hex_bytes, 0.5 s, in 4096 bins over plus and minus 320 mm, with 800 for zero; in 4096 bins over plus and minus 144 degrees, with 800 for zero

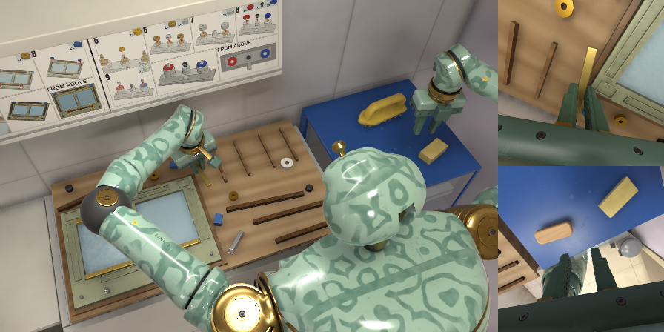R 452 878 764, 0 100 0, 99 0 11, 28. L -126 1000 728, 5 99 14, -83 12 -54, 11. Base. Camera 1938, 1 81 59, 100 -1 0

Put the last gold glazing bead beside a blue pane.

800800800800800800BE27D19C67BF7AD7D354AFFF800800800
